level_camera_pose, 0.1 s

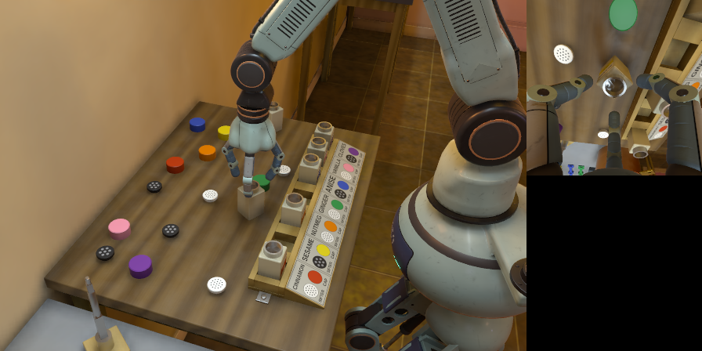R -2 623 793, 0 100 0, 81 0 -59, 64, tips 0 -39 146, 35 20 147, -35 20 146. Base. Camera 1570, 2 61 79, 100 -4 0
R499656448500600500581500441064t500500500i500500500m500500500 B500500500

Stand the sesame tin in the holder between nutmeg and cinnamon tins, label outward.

R499660448500600500581500441057t500504500i496497500m504498500
